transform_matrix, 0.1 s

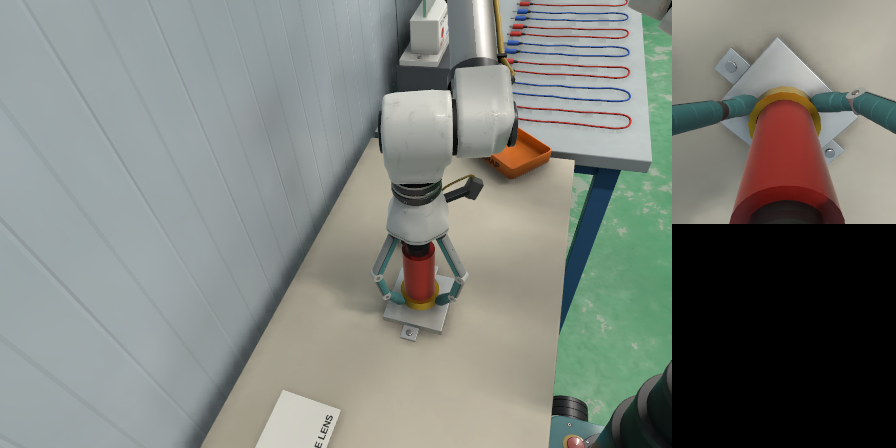R 400 -38 31, 0 0 -100, -17 99 0, 50, tips 0 -30 198, 27 16 199, -27 17 199. Camera 308 371 614, 32 -63 -71, -94 -31 -15
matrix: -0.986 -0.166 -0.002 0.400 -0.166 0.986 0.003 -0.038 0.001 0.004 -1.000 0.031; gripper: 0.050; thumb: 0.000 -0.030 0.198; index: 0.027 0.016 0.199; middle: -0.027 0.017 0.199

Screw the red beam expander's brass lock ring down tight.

matrix: -0.879 0.477 0.000 0.400 0.477 0.879 0.005 -0.037 0.003 0.004 -1.000 0.032; gripper: 0.035; thumb: 0.000 0.007 0.185; index: -0.021 -0.010 0.177; middle: 0.018 -0.013 0.177
